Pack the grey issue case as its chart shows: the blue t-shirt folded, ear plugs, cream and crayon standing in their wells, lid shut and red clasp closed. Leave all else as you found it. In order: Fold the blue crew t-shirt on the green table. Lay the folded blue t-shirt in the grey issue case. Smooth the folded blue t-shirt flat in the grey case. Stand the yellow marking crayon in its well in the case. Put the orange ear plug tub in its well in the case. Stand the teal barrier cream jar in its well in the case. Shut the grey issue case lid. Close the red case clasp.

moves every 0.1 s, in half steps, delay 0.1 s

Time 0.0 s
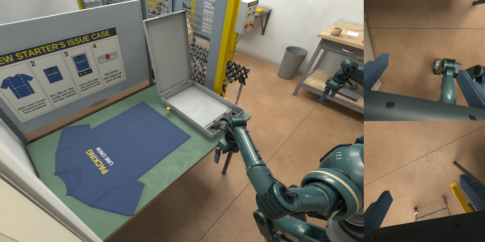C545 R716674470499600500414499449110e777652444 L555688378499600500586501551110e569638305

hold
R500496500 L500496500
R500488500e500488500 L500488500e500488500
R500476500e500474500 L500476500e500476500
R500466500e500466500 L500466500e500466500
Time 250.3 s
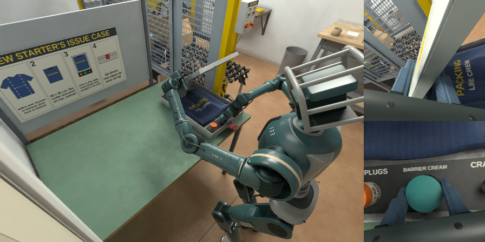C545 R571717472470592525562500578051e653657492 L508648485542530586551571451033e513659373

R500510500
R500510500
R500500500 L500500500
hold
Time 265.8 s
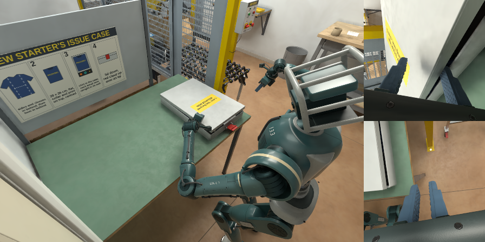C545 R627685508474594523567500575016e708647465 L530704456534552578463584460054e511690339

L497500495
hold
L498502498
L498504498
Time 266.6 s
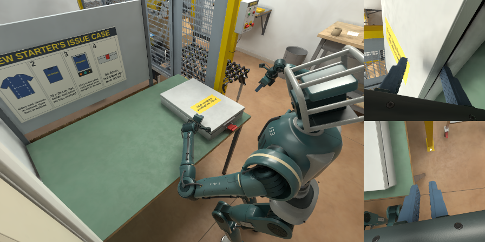C545 R627685508474594523567500575016e708647465 L529706455534552578463584460054e511690338

L496502497
L494500497
L495500495
L492504490
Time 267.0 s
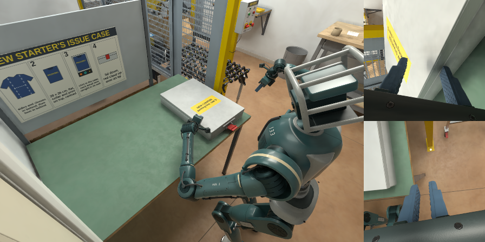C545 R627685508474594523567500575016e708647465 L528706454534552578463584461054e511690338

L488502488
L488500488
L491498492
hold
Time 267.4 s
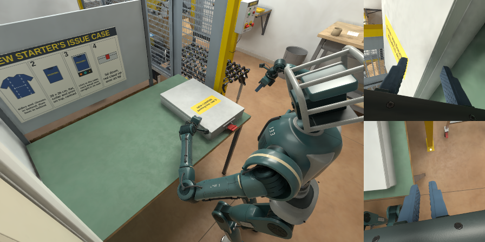C545 R627685508474594523567500575016e708647465 L526706452534552578463584460054e510690335

L500500500
hold
R498500500 L500500498
R491500496 L502498488500500502500
R483500493498500498500 L503496474499500504500
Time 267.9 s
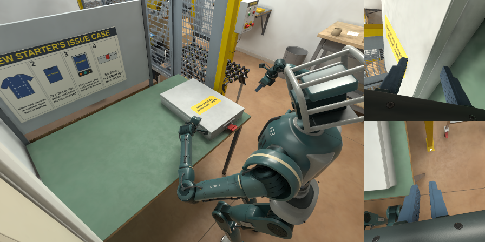C545 R627685508474594523567500574016e708647466 L525706451534552578463584460054e510690335

R474500487497502495500 L505494460501500506500
R466502486495502495500 L509492451503500509497
R462504483495502495500 L513492452502500511500
R462504483497502495500 L516494454500498510497
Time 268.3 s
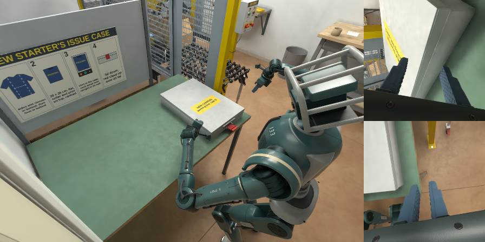C545 R620685506477595520567500574016e703647470 L527705442530553579458582461051e509689327

R464504483496502497500 L520496459501498508500
R466504486496502497500 L521496461501500508494
R466506486495502495500 L525498464501500508500
R466506486495502495500 L530502469500500510495
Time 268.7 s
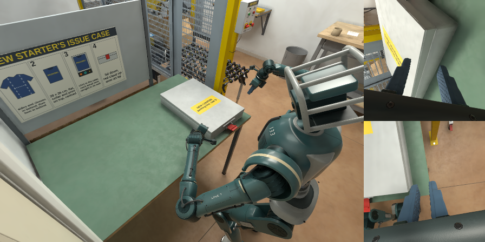C545 R613686502481596518569500573016e696646477 L531704433526555580452579461043e509688317

R468506486497502495500 L536506472500500510500
R468506486497502495500 L541508475500500510494
R470508486497502495500 L544510480502500511500
R470510486495502495500 L548512484502500513495
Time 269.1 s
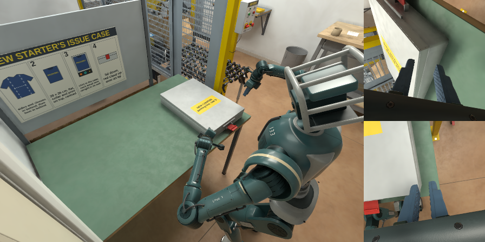C545 R605688499485598515570500572016e688647482 L540705427521556580446575461032e510688312

R470508486494502497500 L551514489500500512500
R472508487496502497500 L550514493500500510494
R474510487497502495500 L548514494502498511500
R474512487497502495500 L543516498502498511495
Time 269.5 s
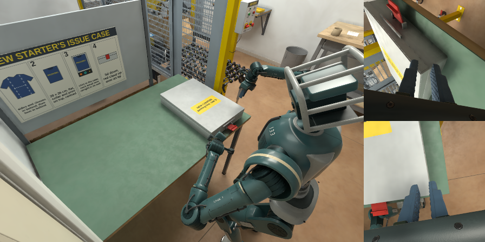C545 R599690496488599512571500570016e680647486 L550708425515557580440570461021e514694313

R474512487495502495500 L540514503500500510500
R476512488495502495500 L541514507501500508494
R476512488497502495500e472498511 L541516509501500506500
R478512488496502497500e472498509 L543518512501500506497
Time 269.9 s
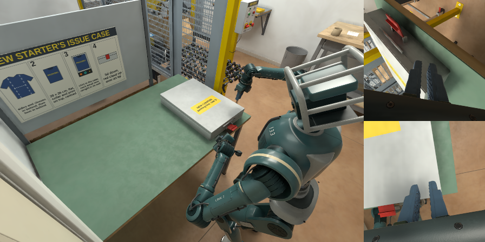C545 R594693493492599508572500569016e672648489 L560712426511557581436566462010e519701317

R478512488496502497500e474500510 L544520514501500508500
R477514490e475502506 L546520516501498508495
R477516490 L543518520501498508500
R479522490 L543518522501500508500
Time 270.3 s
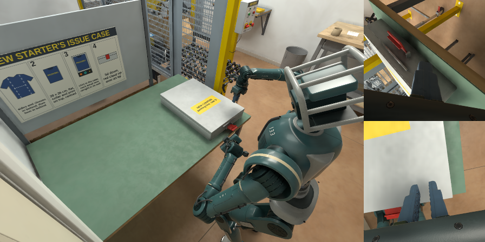C545 R588696491494600507573500568016e666648490 L569716429507558581432562461000e527709324

R481526491 L540518524501500506500
R481530491 L538518527501500506500
R481532493 L535516529501500506500
R483532493 L535514531
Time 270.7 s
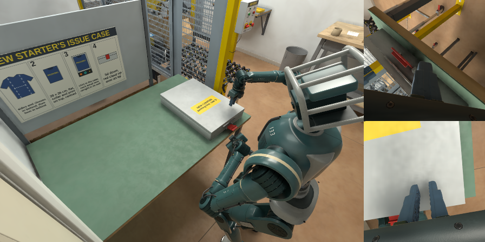C545 R584702489494600507573500569016e662649491 L578720435503557582429559462000e534714332

R487526494 L530512534
R491518496500500500500 L528512536
R496510497 L521508530
L514506523
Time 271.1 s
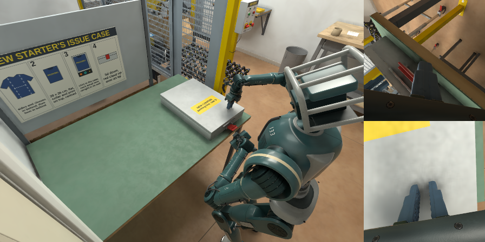C545 R582707488494600506573500569016e659652492 L585723442503558582428558461000e541716340

L508504512
hold
L500500500
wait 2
R500506500
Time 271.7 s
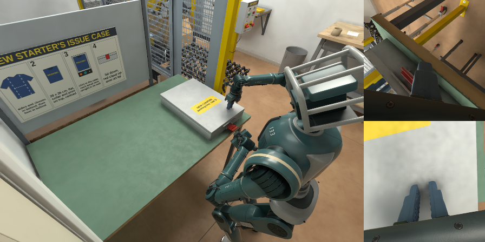C545 R582707488494600506573500569016e659652492 L586724445503557582428558462000e543717343

R498510502
R498512502
R500512500
R500516500
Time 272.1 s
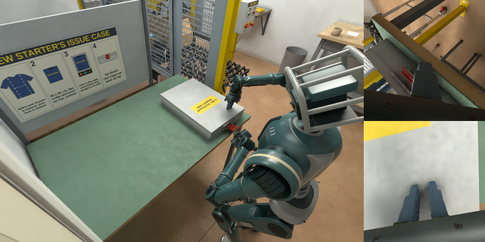C545 R581708488494600507573500569016e658652492 L586723444503557582428558462000e542717343

hold
R500514500
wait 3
L499500506
L496500511
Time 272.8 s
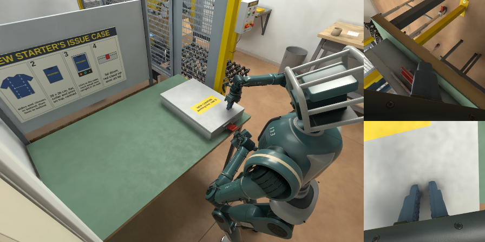C545 R581708488494600507573500569016e659652492 L586723444503557582428558462000e542717343

L496500513
L496502511
L496502511
L498502512
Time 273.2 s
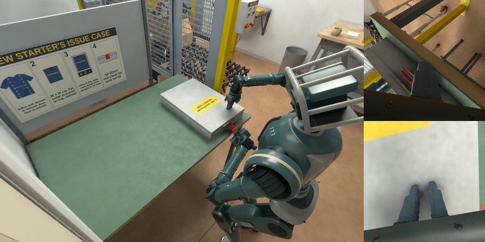C545 R581708488494600507573500569016e659652492 L585724447503557582428558462000e542716345

L498500512
L496502511
L496502511
L496498509
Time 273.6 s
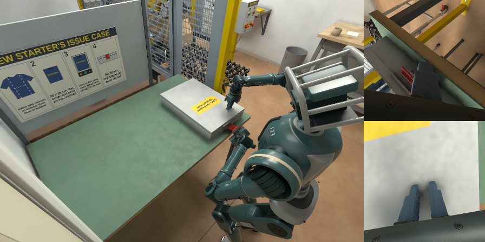C545 R581708488494600507573500569016e659652492 L585724449503557582428558462000e542716346

L497492504
L500490502500500502500e506502501
L500490502
L500490502
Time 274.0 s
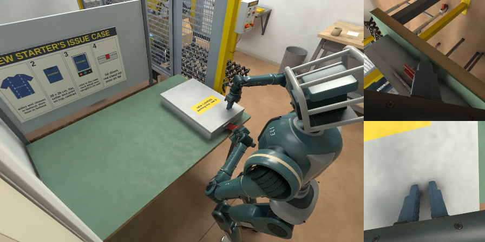C545 R581708488494600506573500569016e659652492 L584722450502557582428558462000e543715347

L500488502
L500488502
L498490502
L498490502
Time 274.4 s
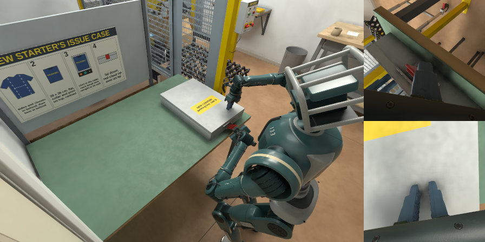C545 R581708488494600506573500569016e659652492 L585720450502557582428558462000e543715349

L497490504
L497490504
L495490505
L495492505
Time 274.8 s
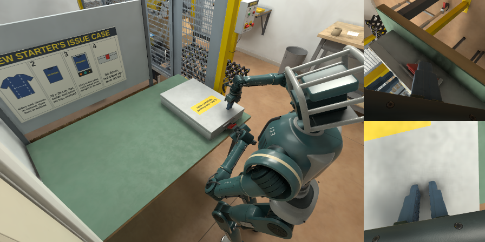C545 R581708488494600506573500569016e659652492 L584717451502557582428558462000e542714350

L495492505
L495490505
L495490507
L495492507
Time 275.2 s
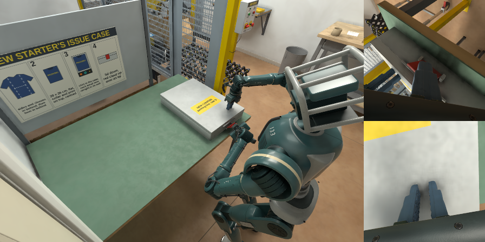C545 R581708488494600506573500569016e659652492 L583715452502557582428557462000e542714351

L495494507
L493494507
L492494509
L492496509
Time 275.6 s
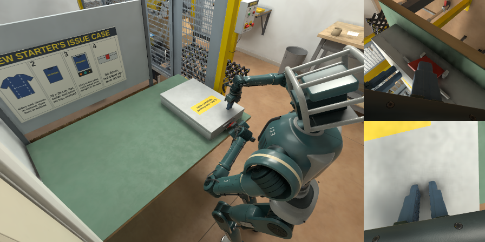C545 R581708488494600507573500569016e659652492 L582713453502557582428558462000e541713353

L495494507
L499492506
L503492507
L503492507
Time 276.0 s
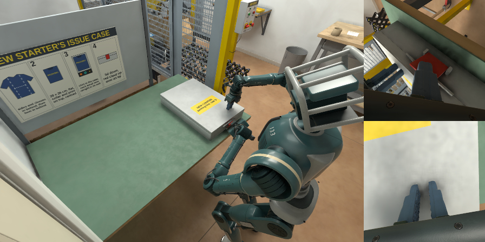C545 R581708488494600507573500569016e659652492 L581712454502557582428558462000e540712354

L501492506
L503492505
L501492506
L497496508
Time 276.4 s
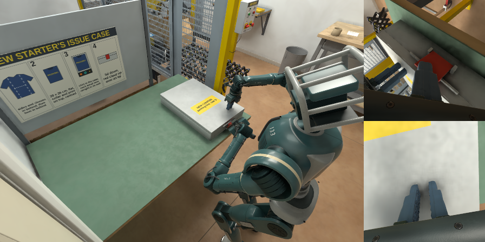C545 R581708488494600506573500569016e659652492 L582710455502557582428558462000e541711356

L495500507
L495500507
L495500507
L493500507
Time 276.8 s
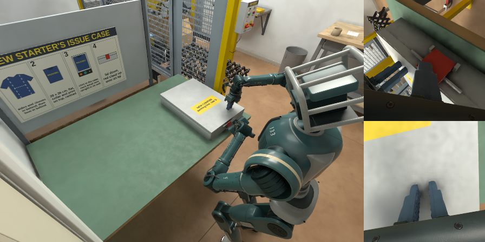C545 R581708488494600506573500569016e659652492 L581709457502557582428558462000e541710357

L493500505
L495502505
L495502507
L495500507
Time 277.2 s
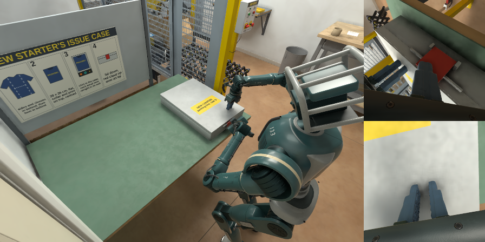C545 R581708488494600507573500569016e659652492 L580709458502557582428558462000e540710358

L495500505
L495500505
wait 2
R500504500 L496496497
R500492500 L499492492
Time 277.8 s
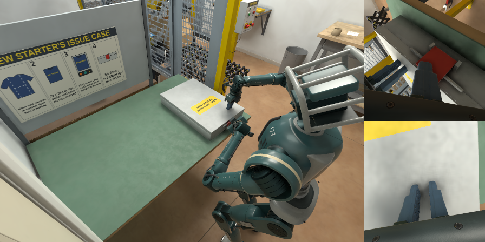C545 R581708488494600507573500569016e659652492 L580709458503558582428558462000e540710358

R500476500 L499486484
R500462500 L502480476
R500460500 L498478479
R500464500500500500508 L492478486500500500514
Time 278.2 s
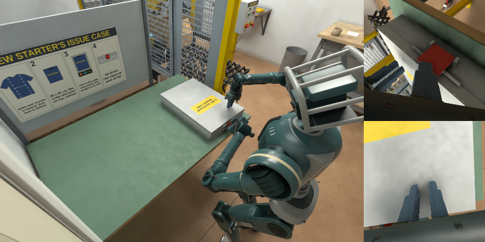C545 R581703488494600507573500569016e658651492 L580706455502557582428558462000e539710357

R502466500 L490476490500500500510
R506470503502500500514 L488474490500500500518e496496501
R509470504502500502500 L488472490
R511470504502500502508 L488472490500500500518
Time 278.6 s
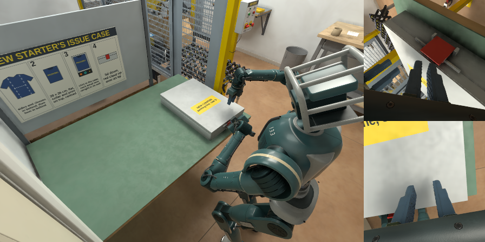C545 R582696488494600507573500569032e659648492 L578700452502557582428558462011e537709357

R515472507 L488470490
R519472509502500500508 L486472489500500500511
R523472510 L487470492
R525474509502500502508 L489472492500500500510
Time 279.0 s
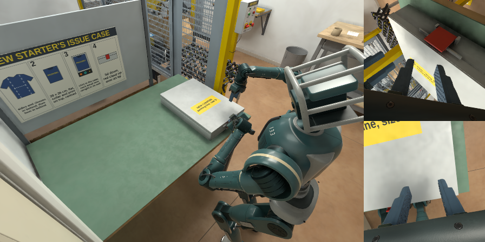C545 R585689490492599509573500569048e662646491 L575694449503557582428558462038e534706358

R528474511 L489470494
R532474514502500500508 L487472494502498500511
R534476514 L487470496
R536478515500500502508 L487472496502500498511
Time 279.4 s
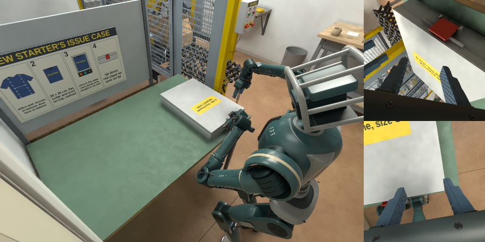C545 R592683492491599510573500569064e669645490 L572687448502556583428558462057e532704360

R540480515502500502500 L487472496
R544480516502500500508 L486470498502500500510e495492507
R546482516502500500500 L486470498504500501500e497492508
R547484519502500502508 L486472498504500501511e493490507
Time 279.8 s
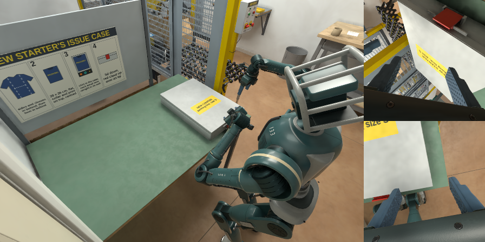C545 R600678495490599511573500569080e677644487 L569681447502555583428559463077e530701361

R549486519 L484470499e490488508
R549486519 L486470499502500500500
R542490518 L488478500
R530494514502500500500 L492484501
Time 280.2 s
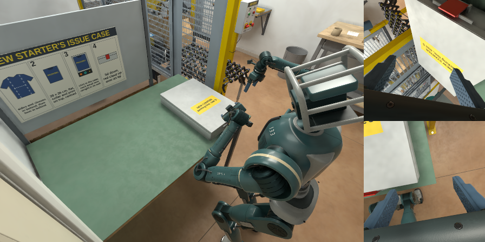C545 R611675499489599512573500569088e687645483 L566674446502553585428560464088e528699363

R517498507 L496492501
hold
hold
hold
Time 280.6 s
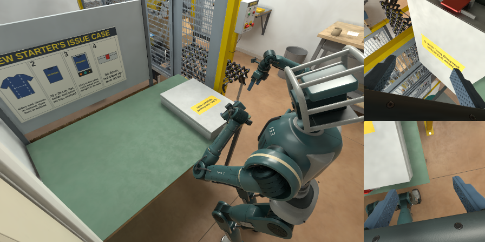C545 R615674501488599513573500569088e690645480 L565672446502553585428560464088e528698364

hold
hold
hold
hold
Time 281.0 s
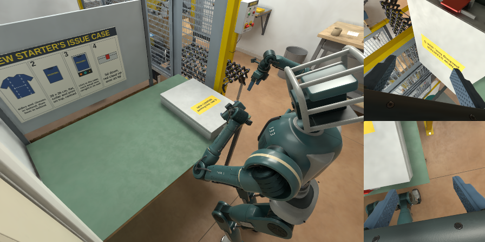C545 R615674501489599513573500569088e690645480 L565672446502553585428560464088e528698364

hold
hold
hold
hold
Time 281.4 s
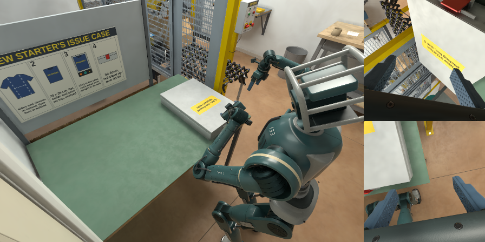C545 R615674501489599513573500569088e690645480 L565672446502553585428560464088e528698364

done
